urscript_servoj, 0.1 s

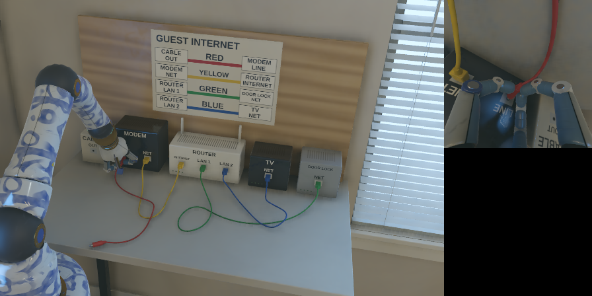R joints -3 46 1 92 -26 7 -62, 717 31 32, 58 -1 -81, 0 100 -1, 7, tips 0 -14 132, 9 7 130, -3 8 131. Torso joints 504. Base. Camera -616 -497 848, 87 12 -47, 16 -99 4
servoj([-0.0547, 0.8023, 0.0139, 1.6039, -0.4584, 0.1255, -1.0769])
rq_move(242)
set_thumb([0.000, -0.014, 0.132])
set_index([0.009, 0.007, 0.130])
set_middle([-0.003, 0.008, 0.131])
set_torso([0.504])
set_base([0.000, 0.000, 0.0000])

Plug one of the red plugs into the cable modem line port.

servoj([-0.1265, 0.7905, -0.0821, 1.6471, -0.4528, 0.0256, -1.0381])
rq_move(255)
set_thumb([0.000, 0.001, 0.121])
set_index([-0.007, -0.004, 0.115])
set_middle([0.008, -0.006, 0.114])
set_base([0.000, 0.000, -0.0002])
